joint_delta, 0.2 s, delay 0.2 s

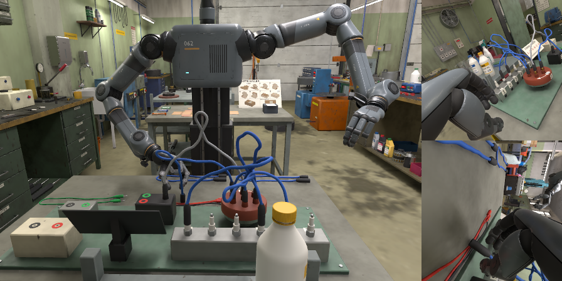R joints -4 53 -53 103 -37 12 -4, 411 -89 58, 77 26 -58, -29 96 3, 26, tips 17 25 123, 25 68 125, 6 68 125, -13 40 67. L joints -14 112 -46 100 35 48 54, 419 470 222, 17 -38 -91, -83 44 -34, 24, tips 17 -26 123, 25 -67 125, 6 -67 125, -13 -40 67. Torso joints 784. Base. Camera 1281 106 473, -96 -8 -28, -8 100 -1

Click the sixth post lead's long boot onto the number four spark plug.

R520465469494495425523499t500500500i500500500r500500499 L500497500497497501502501t500500500i500501500m500500500r500500500 B500500500
